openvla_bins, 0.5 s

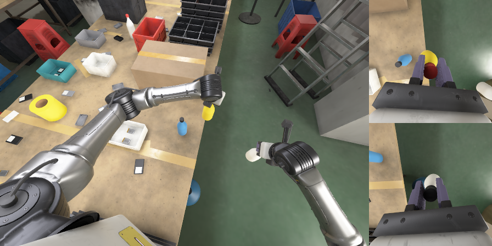R 317 100 553, 7 2 100, 99 13 -7, 25. L 127 -108 633, 22 5 97, 87 43 -22, 25. Base. Camera 883, 0 -46 -89

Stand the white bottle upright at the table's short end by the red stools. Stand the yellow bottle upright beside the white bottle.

128 128 128 128 128 128 2 128 128 128 128 128 128 1 62 106 69
